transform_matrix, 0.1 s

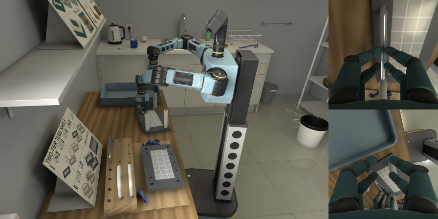R 445 -253 200, 0 0 -100, -98 18 0, 22, tips 18 -19 131, 19 19 131, -19 19 131, -19 -19 131. L 486 -22 86, 0 0 -100, -92 -39 0, 5, tips 19 10 131, 19 -11 131, -19 -11 131, -19 9 131. Base. Camera 247 1302 859, 6 -87 -49, -100 -9 2
right matrix: -0.177 -0.984 0.002 0.445 -0.984 0.177 0.001 -0.253 -0.001 -0.001 -1.000 0.200; gripper: 0.022; thumb: 0.018 -0.019 0.131; index: 0.019 0.019 0.131; middle: -0.019 0.019 0.131; ring: -0.019 -0.019 0.131
left matrix: 0.388 -0.922 0.002 0.486 -0.922 -0.388 -0.004 -0.022 0.004 0.000 -1.000 0.086; gripper: 0.005; thumb: 0.019 0.010 0.131; index: 0.019 -0.011 0.131; middle: -0.019 -0.011 0.131; ring: -0.019 0.009 0.131
base: 0.000 0.000 0.000

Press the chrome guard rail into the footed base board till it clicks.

right matrix: -0.177 -0.984 0.001 0.445 -0.984 0.177 0.000 -0.253 0.000 -0.001 -1.000 0.200
left gripper: 0.000; thumb: 0.019 0.007 0.131; index: 0.019 -0.007 0.131; middle: -0.019 -0.007 0.131; ring: -0.019 0.004 0.131
